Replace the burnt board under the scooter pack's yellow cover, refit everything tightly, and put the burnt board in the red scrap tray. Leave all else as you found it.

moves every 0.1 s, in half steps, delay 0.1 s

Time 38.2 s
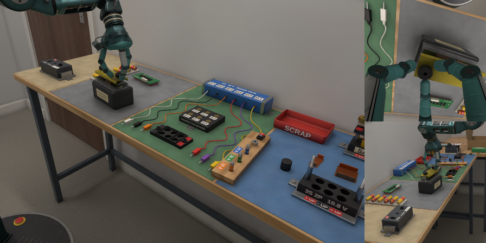C530 R447588486498600505455495589035t500474652i522513652m477513652e393521455

R500500500500616500500
R499500498500616500500
R501498497500616500500
R501498497500616500500
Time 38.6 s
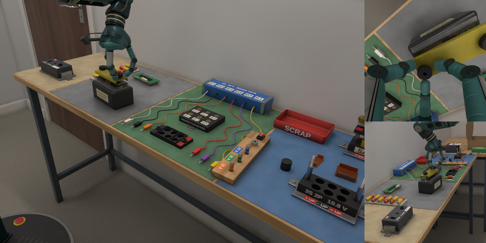C530 R447588487502600505535495594035t500474652i522513652m477513652e404509460

R500498500498616501500
R500500500498616501500
R502500499500616500500
R499500498502616499500
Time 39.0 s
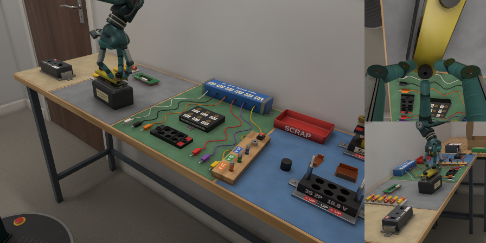C530 R448588486505600501592495538036t500474652i522513652m477513652e411504458

R499500498502616499500
R499500498501616502500
R500500500501616502500
R500500500500616500500
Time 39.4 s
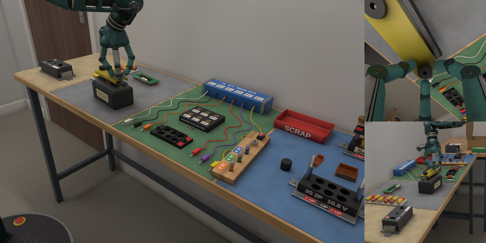C530 R448588486505600497591495459036t500474652i522513652m477513652e405516448

R500502500500616500500
R497500499500616500500
R497500499499616498500
R497500499499616498500
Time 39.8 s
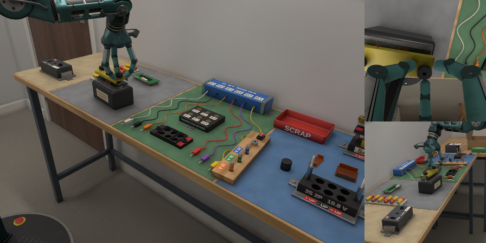C530 R448588486501600495531495405036t500474652i522513652m477513652e395526441

R500500500502616499500
R501500502502608499500
R501500502502570499500
hold
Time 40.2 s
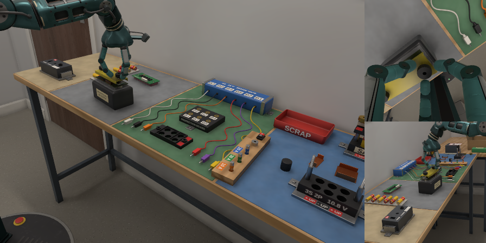C530 R448588486497600495454495412036t500474652i522513652m477513652e385531438

R497502499500506500500
hold
R500500500
hold
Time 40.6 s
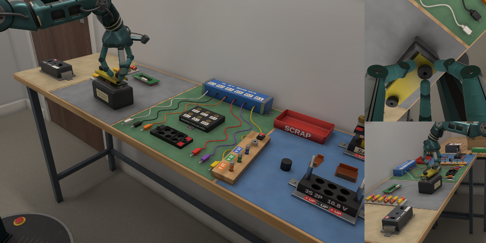C530 R448588486497600496442495418036t500474652i522513652m477513652e384532438

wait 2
R500500500499498498500t500505500i496498500m504498500
Rt500510500i492495500m509495500
Rt500503499i497498499m503498499
Rt500501500i499500500m500500501
Rt500503500i497498500m499500500
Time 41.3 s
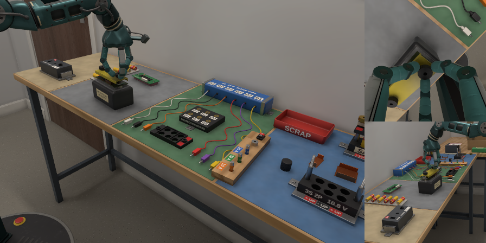C530 R448588486498600496443495418023t500480652i517510652m482510652e384532438

Rt500504499i496498499m504497499
Rt500508497i491495496m510494496
Rt500508496i489494494m512493494
R499498498500476500500t500506497i492495496m508495496
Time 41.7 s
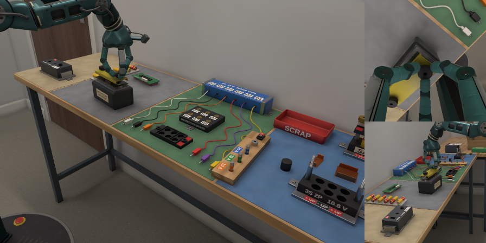C530 R448588486498600496443495418021t500482652i516509652m483510652e384532438

R497498499498432501500
R499498498498398501500m507496497
R499498498501386502500i492495496
R499498498501384502500t500508497i490494495m509495496
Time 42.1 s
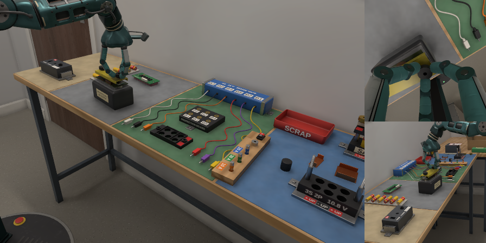C530 R448588486499600494480494402020t500482652i516509652m484509651e388530438

R499498498501384502500t500509496i489493494m510494495
R499498498500384500500i489493494m511494494
R499498498500384500500i489493494
R499498498498382501500i489493494
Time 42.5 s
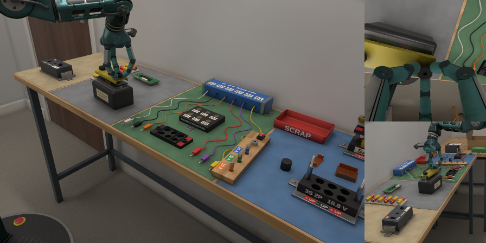C530 R448588486503600496557495418019t500482652i516509651m484509651e398523443

R501498497498384501500i489493494
R501498497498384501500
R501498497498384501500
R501498497500384500500
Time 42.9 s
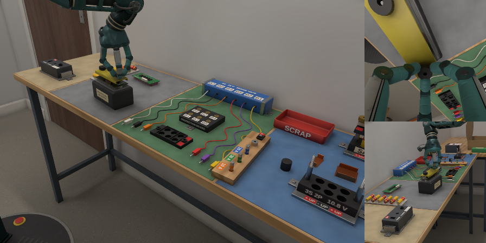C530 R447588486505600499599495487019t500482651i516509651m484509651e407512451

R501498497500384500500i489492494m510494495
R502498499500384500500i489492494
R502498499498384501500i489492494
R502498499497384499500i489492494
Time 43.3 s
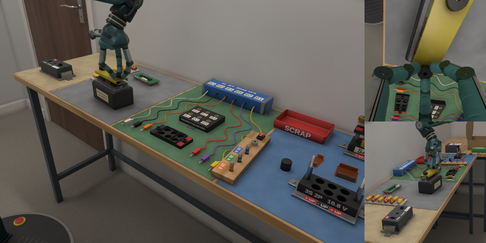C530 R447588486504600503577495563019t500482651i516509651m484509651e409504459

R502498499499384498500i489492494
R502498499500384500500i489492494
R502498499500384500500i490492494
R503498501499384498500i489492494
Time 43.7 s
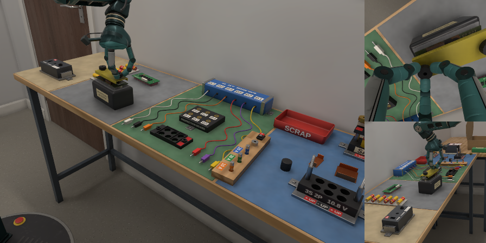C530 R447588486500600505507495600019t500482651i516509651m484509651e400513459

R503498501499384498500i489491494
R501498502500384500500i489491494m510493494
R501498502500384500500i489491494
R501498502502384499500i490491494
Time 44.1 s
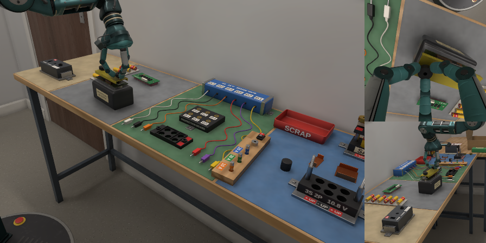C530 R447588486496600503431495573019t500482651i516509652m484509651e390524452

R500498500502384499500i490491494
R500498500500384500500i490491494m510493495
R500500500500384500500i490491494
R500502500502408499500i490491494
